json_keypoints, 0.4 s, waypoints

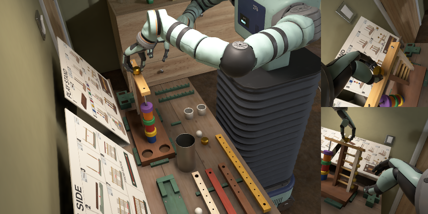R 418 -165 210, 46 54 -71, 86 -8 50, 46, tips 12 10 105, 18 69 105, 4 68 105. L 549 39 308, -1 1 -100, -88 47 1, 19, tips 13 -24 104, 18 -56 105, 3 -55 105. Base. Camera 691 941 882, -18 -75 -64, -95 30 -9
{"right": {"points": [363.4, -229.8, 294.6, 389.6, -162.2, 193.4, 446.6, -167.2, 226.4], "thumb": [12.4, 9.8, 104.6], "index": [17.9, 68.5, 105.2], "middle": [3.5, 68.4, 104.8]}, "left": {"points": [549.9, 37.1, 428.4, 531.9, 48.0, 308.7, 566.3, 29.6, 308.2], "thumb": [13.3, -23.9, 104.2], "index": [17.9, -56.3, 105.5], "middle": [3.4, -54.7, 105.0]}, "base": [0.0, 0.0, 0.000]}

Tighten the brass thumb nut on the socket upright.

{"right": {"points": [363.5, -229.2, 294.6, 389.8, -161.8, 193.3, 446.8, -166.8, 226.4], "thumb": [12.5, 9.3, 104.6], "index": [17.6, 68.0, 105.2]}, "left": {"points": [550.8, 38.5, 428.9, 547.0, 51.6, 309.0, 553.2, 28.3, 308.7], "thumb": [13.6, -38.3, 100.2], "index": [17.3, -44.5, 102.3], "middle": [3.6, -51.0, 103.9]}, "base": [0.1, 0.0, 0.000]}
